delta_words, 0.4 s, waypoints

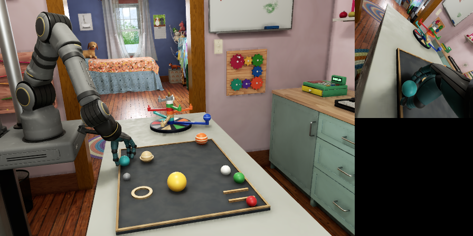R -198 389 836, 0 100 0, 51 0 86, 48, tips 12 9 104, 17 69 106, 3 70 105. Base. Camera 421, -1 29 96, 100 5 0

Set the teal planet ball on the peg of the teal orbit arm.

R down 1 tipaway 0 close 18t500511500i500490500m500490500 B500500500
